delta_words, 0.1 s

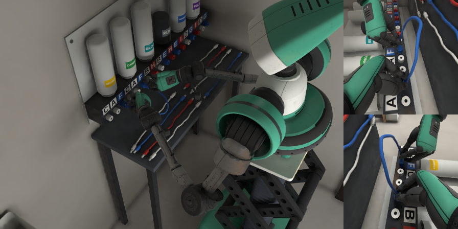R -120 1108 1206, -66 55 51, -70 -20 -68, 0, tips 17 44 125, 26 54 127, 5 42 121, -10 41 62, -21 39 56. L -199 1108 1086, -72 57 40, -35 21 -91, 0, tips 17 -37 125, 25 -53 127, 6 -50 123, -10 -41 63, -21 -39 57. Base. Camera 1241, -2 73 68, 100 3 0

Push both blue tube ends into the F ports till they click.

R left 12 down 2 away 6 tipaway 0t499509497i496490497m501506504r500499501l500500501 L left 10 down 1 away 3 tipaway 0t498489496i497508498m500500500r500500500l500500500 B500500500
